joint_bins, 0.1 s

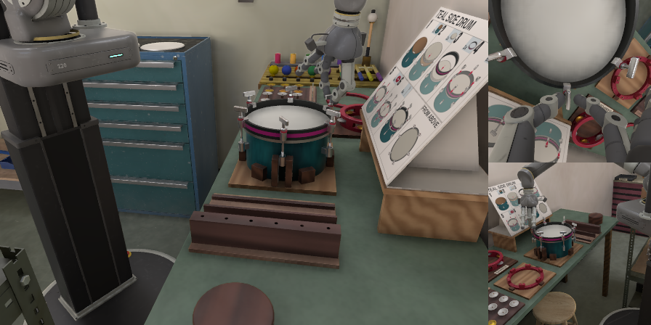R joints -30 56 25 70 -33 70 -120, 510 497 182, -14 7 -99, -88 44 16, 14, tips 0 -20 176, 30 124 157, 0 17 178, -30 124 157. Torso joints 891. Base. Camera 954 -342 468, -59 65 -47, 75 66 -2

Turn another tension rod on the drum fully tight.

128 128 128 128 128 128 128 9 128 130 128 128 128 128 128 125 128 128 128 128 128 128 128 128
